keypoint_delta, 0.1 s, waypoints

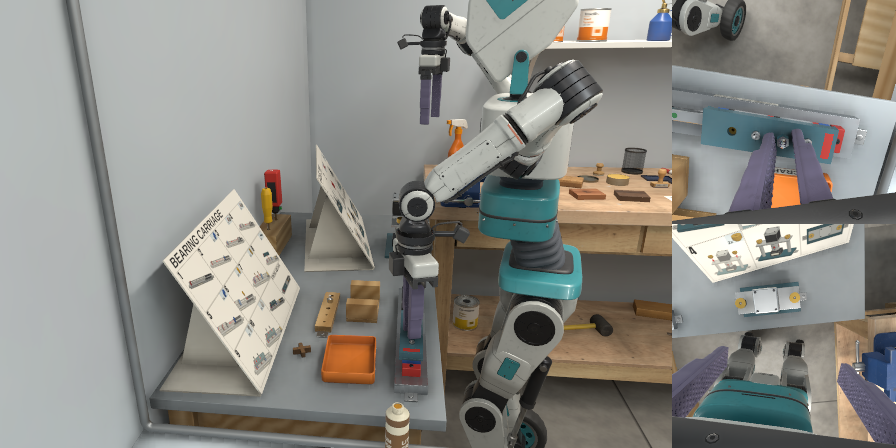R 261 236 1510, 0 100 0, 37 0 93, 128. L 138 547 898, 0 100 0, 17 0 -98, 20. Base. Camera 623, -1 34 94, 100 2 0

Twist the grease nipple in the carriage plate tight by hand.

R500500500 L499499500523500514477500488 B500500500
